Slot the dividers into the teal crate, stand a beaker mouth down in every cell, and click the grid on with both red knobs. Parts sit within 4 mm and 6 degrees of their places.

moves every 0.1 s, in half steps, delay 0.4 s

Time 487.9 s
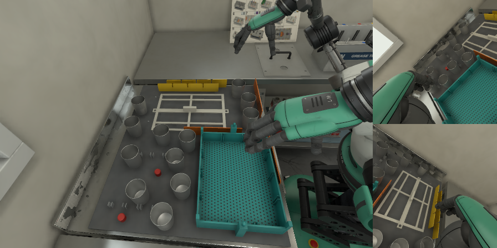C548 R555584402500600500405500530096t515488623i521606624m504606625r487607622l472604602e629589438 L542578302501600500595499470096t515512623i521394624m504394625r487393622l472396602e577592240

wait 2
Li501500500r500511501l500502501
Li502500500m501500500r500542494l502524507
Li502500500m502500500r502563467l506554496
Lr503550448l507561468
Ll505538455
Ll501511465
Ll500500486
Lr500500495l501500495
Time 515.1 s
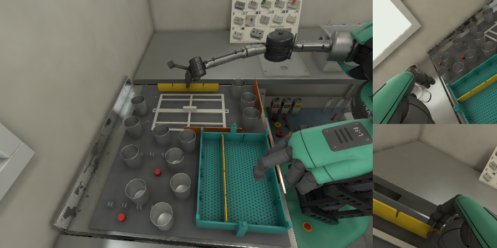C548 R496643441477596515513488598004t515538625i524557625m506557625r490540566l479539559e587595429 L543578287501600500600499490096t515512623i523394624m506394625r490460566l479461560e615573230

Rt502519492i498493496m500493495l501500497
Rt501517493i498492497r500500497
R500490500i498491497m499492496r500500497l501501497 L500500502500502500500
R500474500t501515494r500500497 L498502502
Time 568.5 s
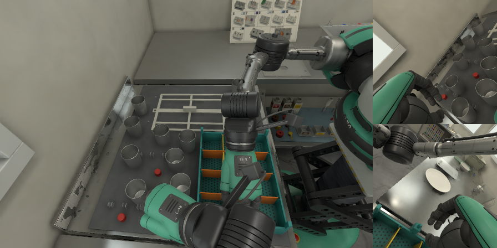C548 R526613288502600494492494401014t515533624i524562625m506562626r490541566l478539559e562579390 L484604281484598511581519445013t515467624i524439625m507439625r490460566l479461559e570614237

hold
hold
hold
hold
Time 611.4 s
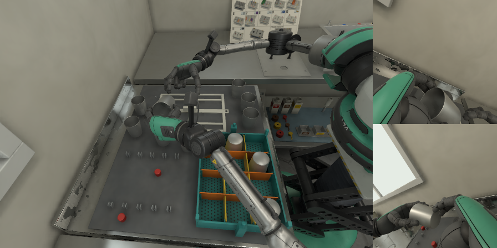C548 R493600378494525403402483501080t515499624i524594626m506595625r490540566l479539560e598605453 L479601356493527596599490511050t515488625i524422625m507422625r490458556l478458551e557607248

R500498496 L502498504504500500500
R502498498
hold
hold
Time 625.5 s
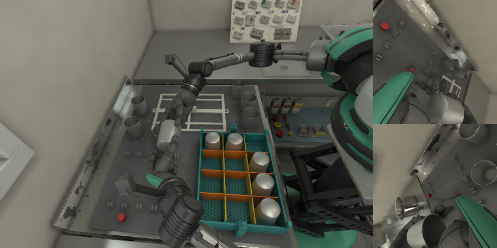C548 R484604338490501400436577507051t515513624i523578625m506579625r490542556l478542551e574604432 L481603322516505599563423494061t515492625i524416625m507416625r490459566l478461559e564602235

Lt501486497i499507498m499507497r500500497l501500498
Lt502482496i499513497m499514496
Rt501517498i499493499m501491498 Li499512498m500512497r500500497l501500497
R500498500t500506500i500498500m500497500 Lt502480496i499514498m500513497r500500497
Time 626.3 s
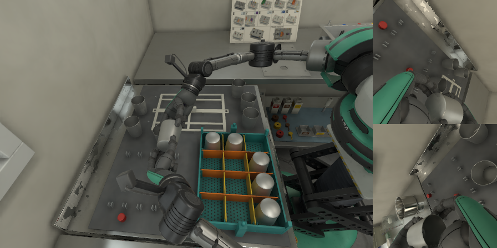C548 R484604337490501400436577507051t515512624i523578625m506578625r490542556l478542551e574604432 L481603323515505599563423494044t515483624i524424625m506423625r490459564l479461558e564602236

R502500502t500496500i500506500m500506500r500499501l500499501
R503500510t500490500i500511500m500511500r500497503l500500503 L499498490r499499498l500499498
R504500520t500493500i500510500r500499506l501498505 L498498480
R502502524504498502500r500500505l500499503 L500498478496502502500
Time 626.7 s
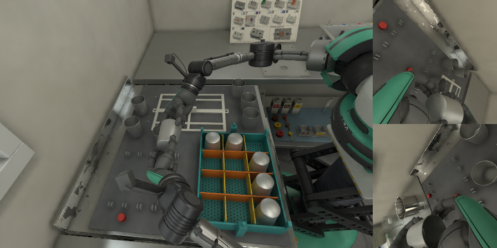C548 R484604338490501400436577507055t515509624i524579625m506580625r490542556l478542551e573604432 L481603323515505599563423494044t515484624i524425625m506424625r491460560l479461555e564602236

R498502522512496503500r500499503l501498504 L507500487491506507500t503478496r500499499l500499499
R493506525525492506500r500500502 L516502496479510514500
R489508527537488506500r500500502l501499503 L524506504468516519500
R485512528547486509500t500501500r500500502 L533508511458520526500r500499499l500500499
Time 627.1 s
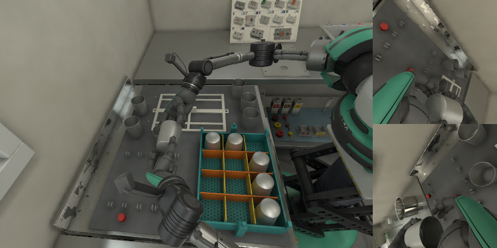C548 R484604339490501400436577507073t515502625i524590625m506590626r490540560l478541554e574604433 L481603321515505599563423494044t514484624i524425625m506424625r490459558l478459552e564602235

R481510526553484511500r500500502 L538510518455524529500
R480514524558484512500 L542510522453524531500
R480514522558484512500e477448468 L543510524453524531500
R480514522558484512500 L543510524453524531500
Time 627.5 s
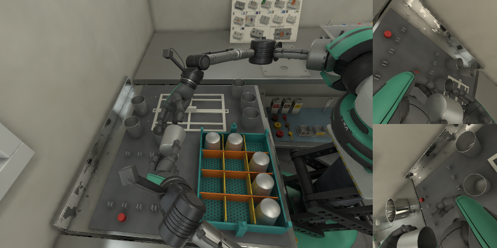C548 R483606344495516401433573515075t515501624i524592625m506591626r490540564l479539558e573601433 L484604319521519596569428499044t515484624i524425625m506424625r490458557l478458552e565600234

R480514522558482512500 L543510524453524529500e491470509
R482516520557482510500 L545512524453524529500e489470511
R482516520558484512500 L545514526453524531500e488472515
R482516520556484512500 L545514526453524531500
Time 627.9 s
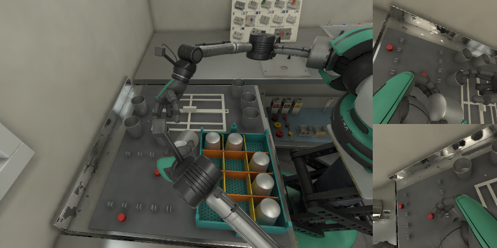C548 R480610350503551414425558532075t515502624i524592625m506591626r490540565l479539559e569592427 L492608323528553580583445508044t515484624i524425625m506424625r490457556l478458551e563595235

R482516520556484512500 L545512526453524531500
R484520518556484512500 L547516527453524529500
R484520518556484512500 L547518527453524529500
R486524516551484511500 L543520524456522527500
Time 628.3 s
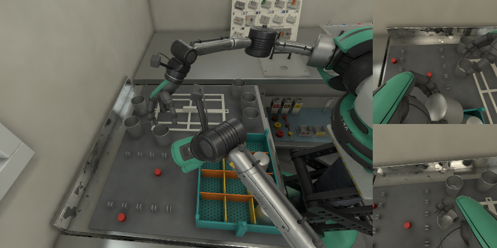C548 R476615355507580441417537541075t515502624i524592625m506591626r490540566l479539559e565584419 L500612326525581553594466507044t515484624i524425625m506424625r490457556l478458551e561590237

R487526513545486509500e493488473 L536524520464520524500
R491526509531490507500 L526524513476514517500
R495520507517496504500 L515520507487508509500e495492513
R498512502506498501500 L506510503494502503500t501478496i498512498m501511498
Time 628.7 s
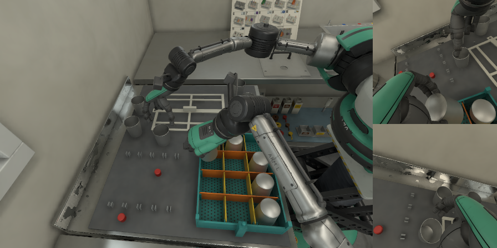C548 R472619361504597476410514541075t515502624i524592625m506591626r490540566l479539559e563580412 L509615330512597520599488499044t515484624i524425625m506424625r490457556l478458551e558586242

hold
hold
hold
R502512500 L500516500498500502500
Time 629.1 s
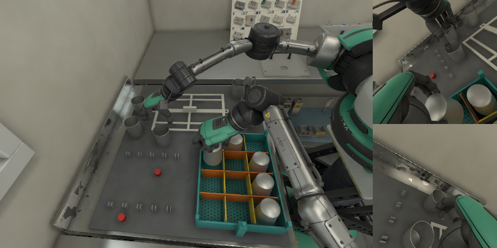C548 R470624364500600498407501536075t515502624i524592625m506591626r490540566l479539559e562579408 L514620332501600501600499490044t515484624i524425625m506424625r490457556l478458551e556584246

R502526500500502500500 L500536502496500502500
R502546502 L500560502496500502500
R502552502 L498568502
R502548502 L500558500498500500500
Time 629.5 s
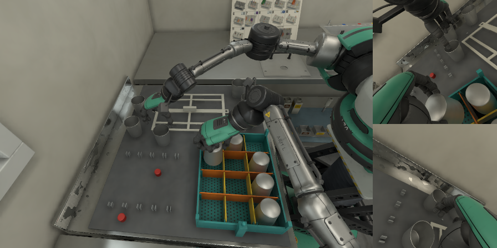C548 R470625364500600500406500535075t515502624i524592625m506591626r490540566l479539559e562579408 L514621333501600499599499490044t515484624i524426625m507424626r490457556l478458551e556583247

R502532500 L502534500
R500514498 L502514500
hold
R502500500
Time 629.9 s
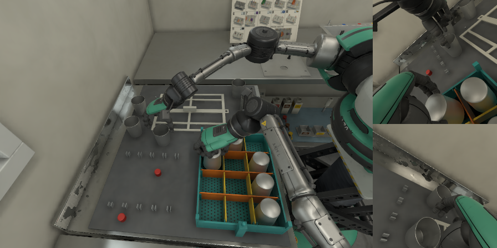C548 R470633364500600500407500536075t515502624i524592625m506591626r490540566l479539559e561582409 L514631333499600497599500490044t515484624i524426625m507424626r490457556l478458551e555588247

hold
hold
R500500500t500505500i500494500m500495500 Lt500489498i499506499m500506498
Rt500511500i500488500m500489500 L500500500t501500500i500501500m500501500
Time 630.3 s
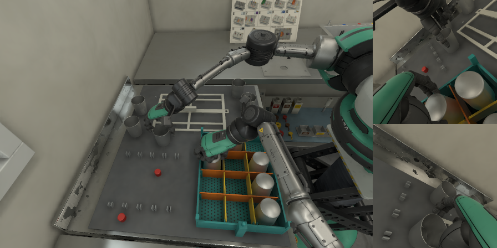C548 R470637364500600500407500536075t515502624i524592625m506591626r490540566l479539559e561585409 L514636333499600496599500490044t515484624i524426625m507424626r490457556l478458551e555590247

R500502498t500512500i500488500m500488500 Lt500501500i500499500m500499500
Rt500511500i500488500m500488500 Lt500501500i500498500m500498500
Rt500510500i500492500m500488500 Lt500501500i500497500m500497500
R502496500t501503500i500499500m500499499 L502498500t500502500i500497500m500497500
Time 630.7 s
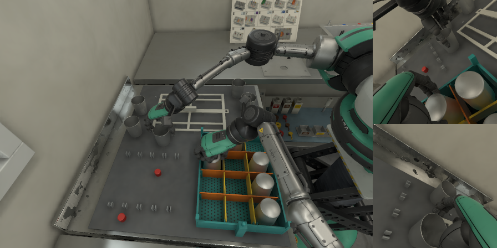C548 R470637364500600500407500536072t515503624i524590625m506590626r490540566l479539559e561585409 L514636333499600496599500490045t515485624i524426625m507424626r490457556l478458551e555590247

R502486500t501513498i499496499m500496498r500501498l500501498 L502488500t500507500i500491500m500492500r500500503l500501503
R502472500498500500500t502522497i499492499m500493497r500500497l501500497 L500476500502500500500t500511500i500487500m500488500r500501504
R504452502490500499500i499490499m500491498r500500497l501500497 L492458499512500499500t500512500i500486500m499487500r500502507l501502506e507484487
R508440501478502500500t501522496i499487498m500488497r500500497l501501497 L485448495522498496500e513486474
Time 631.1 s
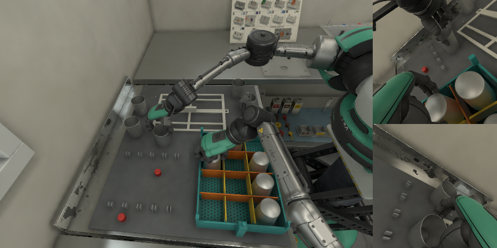C548 R470637364500600500407500536052t515511625i524579626m506579626r490540566l479539559e561585409 L514636333499600497599500490049t515487624i524423626m507422626r490457556l478458551e555590247

R512438503462506500500t501522496r500500497l501500498e517484547 L473442495537496492500r500500503l500500503e522498460
R518442502450508499500m500488497r500500497l500500498 L465448494549496491500t500501500r500500502l500500502e531512451
R522450504441508498500r500501497l500500498 L459452492559494488500r500500502e535520448
R522452504438506498500 L457454490563494487500e535524452
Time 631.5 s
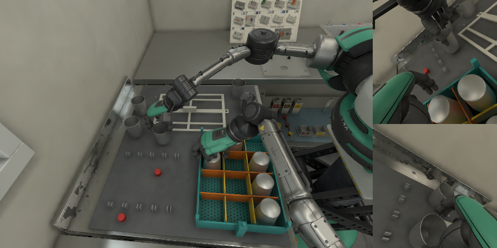C548 R470633364500600498407501536051t515513624i524580625m506580625r490540563l479539557e562583410 L513632333500600499599500490072t515497625i524410626m507410626r490459560l478460554e556589246

R522456504438506498500r500501498l500501498 L455456491565494487500r500500502l501500501e534526458
R522456502438508498500 L455456493563494487500
R524456500435508497500 L457456494563494487500
R524460500435508497500r500501499l500501499 L459458496563494487500
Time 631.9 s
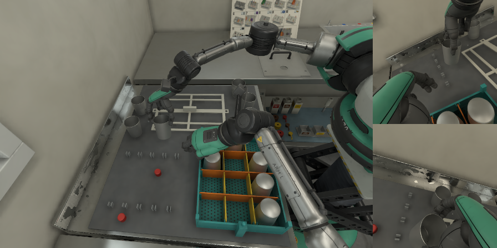C548 R473621363500594467408513538051t515513624i524579625m506579625r490540559l479539554e566582421 L507621333505595530600497492080t515501624i524406626m506406626r490459564l478461558e561589238

R524458500436508499500 L457460494563494487500
R524460498438508498500 L457462496563494487500
R524460498438508498500r499501499 L457462496563494487500
R524462496438506498500e535538531 L460462500563494489500
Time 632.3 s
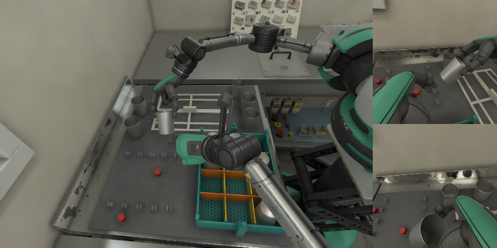C548 R478612362498572430411530533051t515513624i524579625m506579625r490541557l479540552e572588433 L498611333511573568599491494080t515501624i524406626m506406626r490459566l479461559e567595231

R521466490443506498500 L464466504557494490500
R516470484452506499500 L471472511547494491500
R510480481468504499500 L482482516531496493500
R504490483482502500500 L491490515518498496500e493510513
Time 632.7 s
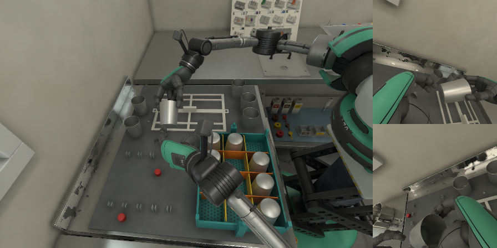C548 R482602360494536407413544522051t515513624i524579625m506579625r490542557l478541551e580596441 L490602333512536592599485493080t515501624i524406626m506406626r490459566l479461559e569602230

R503496490 L499496510
R502498496
hold
hold
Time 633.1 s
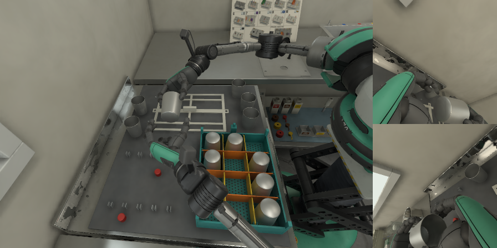C548 R486595358490503401414550510051t515513624i524579625m506579625r490542556l478541551e584602444 L483595335510503599598482491080t515501624i524406626m506406626r490459566l479461559e568610234

L506502516506500499500t500495500i499505500m500505500
L511504531510500499500t500489500i499510500m500510500
L511504531508500499500t500489500i500511500m500511500
L504500518t500489500i500511500m500512500
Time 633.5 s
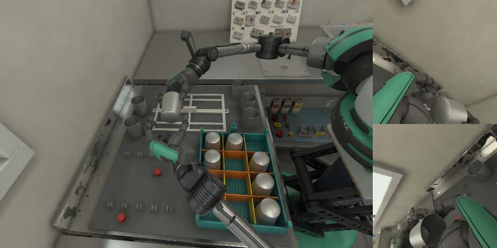C548 R486594356490500400414550509051t515513624i524579625m506579625r490542556l478541551e584603444 L483595336509500600598482491080t515501624i524406626m506406626r490459566l479461559e567610235

L501498506t500490500i500511500m500512500
Lt500490500i500512500m500513500
Lt500490500i500509500m500506500
Lt500497499i500502499m500502498r500500499
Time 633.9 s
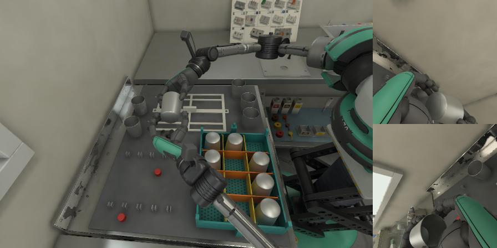C548 R486594356490501400414550509051t515513624i524579625m506579625r490542556l478541551e584602444 L484595341509496599598482490059t515491625i524417626m506416626r490459566l479461559e567611236

Lt501488498i499504498m500506497r500500497l500500498
Rt501512499i500494500m500495499 Lt502480496i499509498m500510496
R500498500t500499500i500499500m500499500 L502496500t502479496i499510498m500511497r500500497l501500497
Ri500501500m500501500 Lt502478496i499513498m500513497r500500497
Rt500499500i500502500m500502500 Lr500500497l501499498
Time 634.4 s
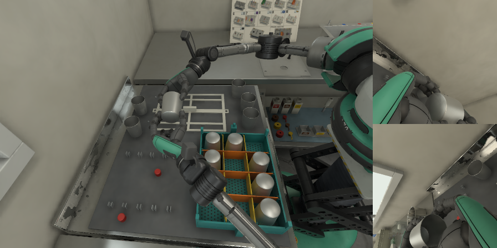C548 R486594356490501400414550509051t515513624i524578625m506578625r490542556l478541551e584603444 L484595341509496599598482490046t515485625i524424626m506424626r490459566l479461559e566611237

Rt500499500i500503500m500503500 Lr500500497l500500498
Rt500498500i500503500m500503500 Lr500500497l500500498
R501498506t500493500i500508500m500508500r500500503l500499502 L499498494
R504498516t500488500i500513500m500513500r500499504l501498505 L498500482i498511498r500499497l500499498
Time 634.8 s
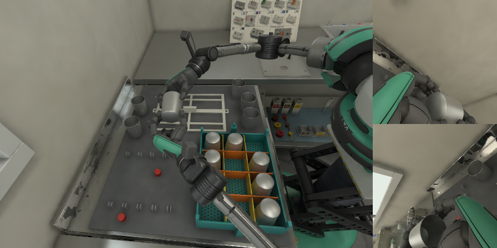C548 R486594356490500400414550509054t515510624i524579625m506579625r490542556l478541551e584602444 L484595341509496599598482490044t515484624i524424625m506424625r490459562l479461556e566611237

R500498524502500502500t500491500r501497504 L499500474498500500500
R496502522508498503500m500507500r500499505 L503504474494500501500
R484508522519498506500i500502500r500499505l500500502 L509504469484502504500r499499499l500499499
R470516521533498511500l500500502 L516510460469504507500
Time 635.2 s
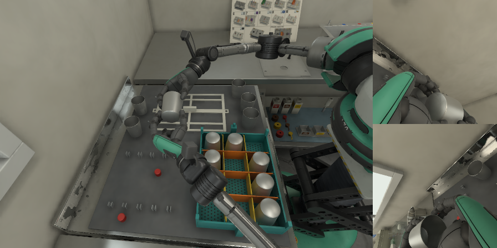C548 R486594356490501400414550509062t515507624i524584625m507584625r490542557l478541552e584602444 L484595341509496599598482490044t515484624i524425625m506425625r490460559l479460554e566611236

R456522521546498515500 L523514451455504509500
R448526519554496517500r500500502l500500502 L531518451447504510500r500499499
R444530518560496518500r500500501 L533518450445506510500
R443532516562496520500e462462464 L533518450443506512500
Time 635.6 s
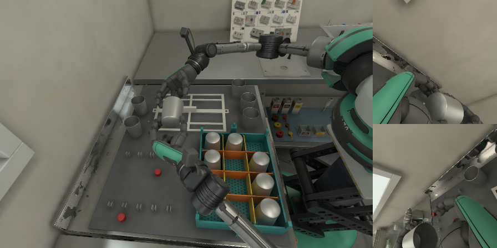C548 R485595361491506401413548511082t515498624i524595625m507595625r490540563l479539556e585602445 L485596336510501600598482491044t515484624i524425625m506425625r490458557l479459552e569611234

R443532514560498520500l501500501e464462461 L533520452441506512500e518458476
R443532516560498520500 L533520452441506512500
R445532514560498520500 L534518454443506512500
R445534514562496520500 L534522454443506510500
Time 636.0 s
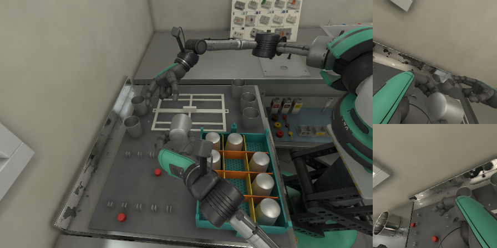C548 R475602365491539408408532522082t515498624i524595625m507595625r490540566l478539559e578597439 L490601326511534593599486493044t515484624i524425625m506425625r490457556l478458551e573602226

R445534512562496520500 L534522454441506510500
R443536512563496522500 L534522454441506510500
R445538510561498522500 L536524456441506512500
R445538510561498522500 L536526458443506510500
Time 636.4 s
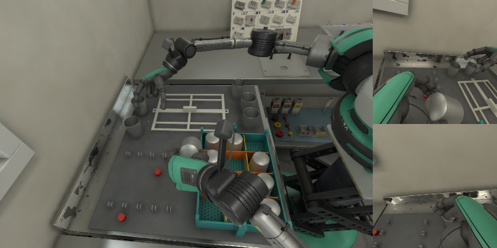C548 R463610369486571431404508528082t515498624i524595625m507595625r490540566l479539560e571591430 L497606315510569572599491494044t515484624i524425625m506425625r490457556l478459551e576595222

R447540510558498520500e477494436 L534526460445506510500
R453542509552496519500 L529530465451506509500
R463540508540498514500 L523530473463504508500e502490500
R476534504525498509500 L514526482476502504500
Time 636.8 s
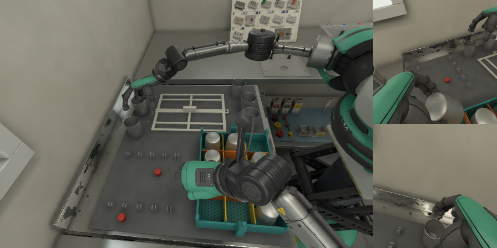C548 R452618373476591466404483523082t515498624i524595625m507595625r490540566l479539560e565588419 L504612305507592538600496493044t515484624i524425625m506425626r490457556l478459551e578591221

R490522501515498505500 L507516491488502501500
R498510500506500503500 L504510498
hold
L502498502500500500500
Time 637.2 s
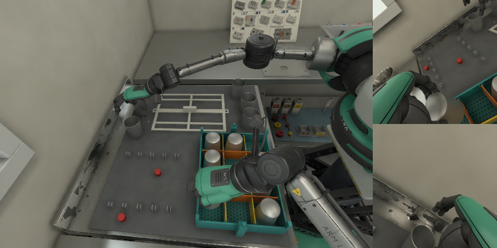C548 R442626377465594498407466512082t515498624i524595625m507595625r490540566l479539560e561588408 L509618296501600506600499490044t516484624i524425625m506425626r490457556l478459551e578590221

R500500500
hold
L500500500
hold
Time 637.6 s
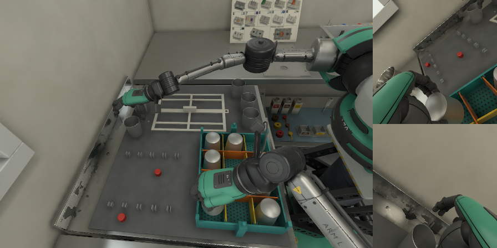C548 R440629377463593504408463509082t515498624i524595625m507595625r490540566l479539560e560589405 L510621295501600500599499489044t516484624i524425625m506425626r490457556l478459551e578589220

hold
hold
L500500498t500477495m500511497l500500499
hold
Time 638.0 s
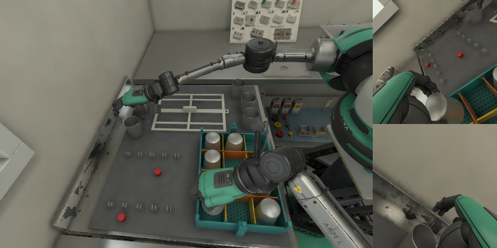C548 R440629377463593504408463509082t515498624i524595625m507595625r490540566l479539560e560590405 L510621295501600500599499490044t516484624i524425625m506425626r490457556l478459551e578589220

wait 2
R502506500 L500508502496500500500
R502516500 L500520504494500501500
R502530502 L500540504494500501500
R502538502 L498554500
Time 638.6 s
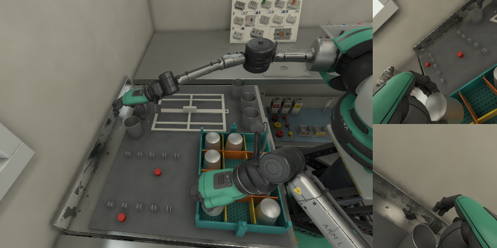C548 R440629377463593504408463509082t515498624i524595625m507595625r490540566l479539560e560590405 L510621295501600500599499490044t515484624i524425625m506425626r490457556l478458551e579589220

R502542500 L500556500
R500538500 L502548500
R500528500 L502532500
R502520500 L502520500
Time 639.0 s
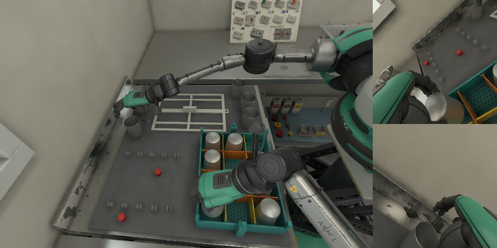C548 R440632377463593504408463509082t515498624i524595625m507595625r490540566l479539560e560591405 L510625295501600497599499490044t515484624i524425625m506425626r490457556l478459551e578591221

L500508500
hold
L500498500
hold
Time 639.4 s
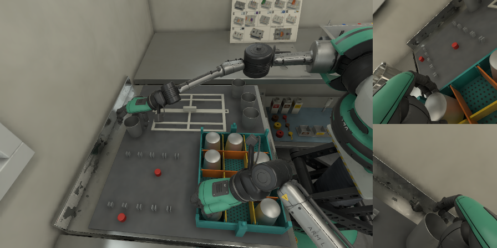C548 R440639377463593504408463509082t515498624i524595625m507595625r490540566l479539560e560595404 L510635295501600497599499490044t515484624i524425625m506425626r490457556l478459551e578594221

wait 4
L502496502
hold
hold
R500500500
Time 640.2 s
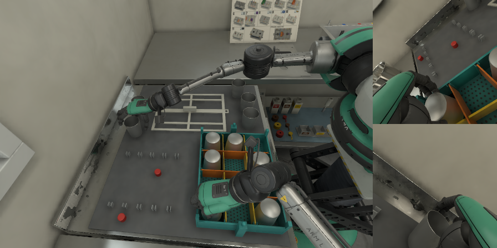C548 R440641377463593504408463509082t515498624i524595625m507595625r490540566l479539560e560595404 L510636295500600497599499490044t515484624i524425625m506425626r490457556l478459551e579594220

Lt502478496
Rt500506500i500495500m500494500 L500500500t501489498i500506499m500506498
R500500500t500511500i500489500m500489500 L500502500t499500500i500501500m500501500
Rt500512500i500488500m500488500 Lt500501500i500499500m500499500
Rt500511500i500488500m500488500 Lt500501500i500498500m500498500
